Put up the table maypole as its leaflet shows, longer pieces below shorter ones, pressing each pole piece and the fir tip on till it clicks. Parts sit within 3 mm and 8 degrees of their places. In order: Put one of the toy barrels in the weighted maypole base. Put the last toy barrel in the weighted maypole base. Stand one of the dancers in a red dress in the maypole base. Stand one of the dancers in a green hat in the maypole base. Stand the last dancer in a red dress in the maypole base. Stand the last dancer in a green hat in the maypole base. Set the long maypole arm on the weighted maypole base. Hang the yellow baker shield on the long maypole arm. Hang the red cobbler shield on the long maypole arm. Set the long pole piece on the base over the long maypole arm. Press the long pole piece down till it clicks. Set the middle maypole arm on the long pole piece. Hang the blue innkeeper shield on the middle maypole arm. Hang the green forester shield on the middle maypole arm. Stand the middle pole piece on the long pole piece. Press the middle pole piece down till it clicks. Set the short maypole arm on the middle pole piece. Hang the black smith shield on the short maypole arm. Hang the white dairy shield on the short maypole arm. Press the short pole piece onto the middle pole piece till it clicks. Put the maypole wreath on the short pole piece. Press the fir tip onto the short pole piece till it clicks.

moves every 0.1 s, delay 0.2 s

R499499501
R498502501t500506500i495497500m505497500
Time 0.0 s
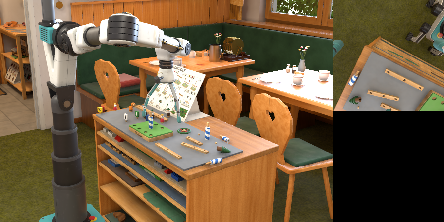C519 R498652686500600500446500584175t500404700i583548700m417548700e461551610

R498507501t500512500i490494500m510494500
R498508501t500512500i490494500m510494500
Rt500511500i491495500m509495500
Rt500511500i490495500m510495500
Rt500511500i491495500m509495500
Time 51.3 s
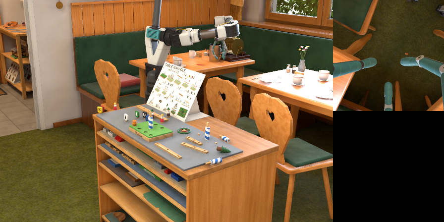C519 R607675999510599509444498583050t500469699i527516699m473516699e609606999

hold
hold
hold
hold
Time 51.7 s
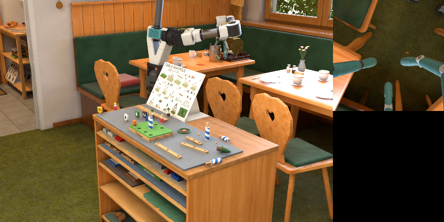C519 R609675999510599509444498583050t500469699i527516699m473516699e611606999

hold
B501500502
B503499509
B507498521
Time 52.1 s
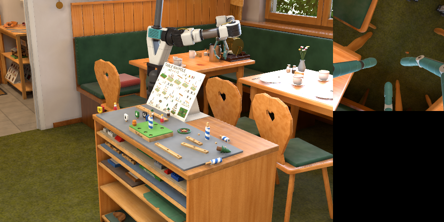C519 R609675999511599509444498583050t500469699i527516699m473516699e611606999

B512496534
B516495545
B519494554
B522494562
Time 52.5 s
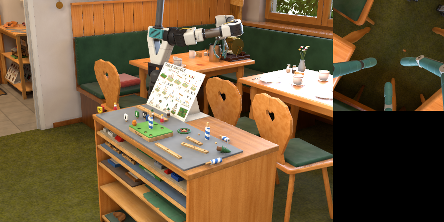C519 R608675999510599510436498577050t500469699i527516699m473516699e620606999

B524493569
B526493574
B527493576
B527493576
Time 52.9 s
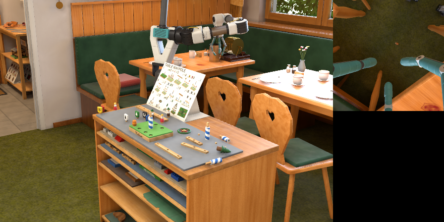C519 R603675999507599512422498563050t500469699i527516699m473516699e634606999

B525493573
B524494569
B522494563
B519495555
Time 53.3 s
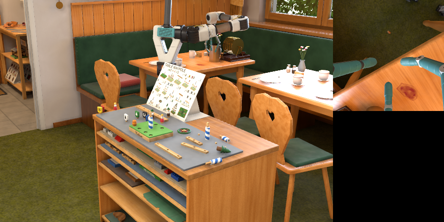C519 R591675999504599513410498544050t500469699i527516699m473516699e640606999

B515496545
B511497534
B507497522
hold
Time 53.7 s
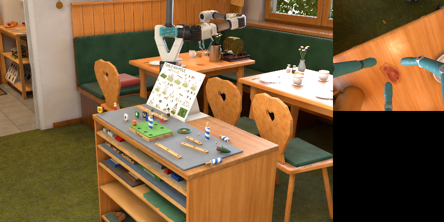C519 R579675999503599514405498531050t500469699i527516699m473516699e639606999

hold
hold
hold
hold
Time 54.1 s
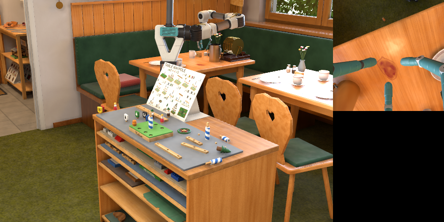C519 R577675999502599514404498529050t500469699i527516699m473516699e639606999

R507499492500498499500
R517500484500496499500
R530501475500494499500
R538502468500492498500
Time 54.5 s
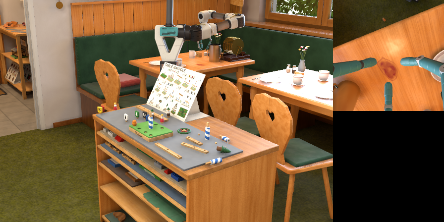C519 R580675999503599514404499528050t500469699i527516699m473516699e640607999

R544504465500490498500
R545505463500489498500
R546508462500489497500
R545510462500489497500
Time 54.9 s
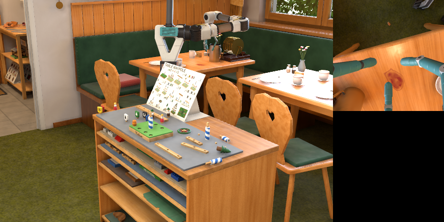C519 R593677999503599515402500517050t500469699i527516699m473516699e647613999

R544513463500489497500
R544517464499489497500
R542523465499488497500
R540528467499488497500
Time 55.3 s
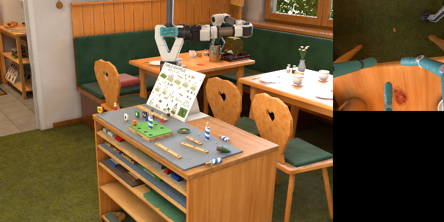C519 R608681999503599515400503505050t500469699i527516699m473516699e649621999

R535535469500487497500
R531541473500487496500e491520454
R526546477500487496500e491518462
R521551481499488497500e491515470
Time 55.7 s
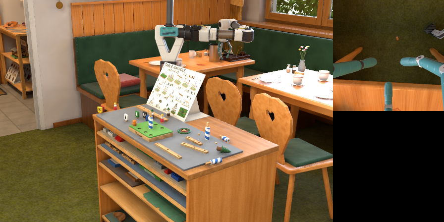C519 R621692999504599515401506491050t500469699i527516699m473516699e647628999

R517553484500488497500
R513555487500489497500
R509558489500489497500
R507559492500489497500
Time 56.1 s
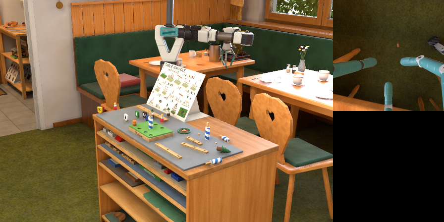C519 R628710999505599516403509477050t500469699i527516699m473516699e645632999

R504559494500489497500
R501559496500490497500e503499512
R500559497500490497500e506497522
R498559499500490497500e507495530
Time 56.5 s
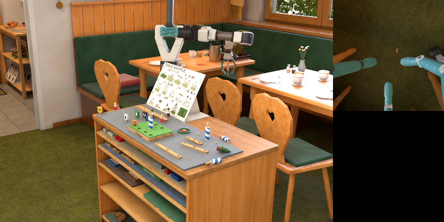C519 R630730999507599516407512465050t500469699i527516699m473516699e646631999

R497559500500489497500e508495537
R495559502500489498500
R493559502500489498500
R492558503500489498500
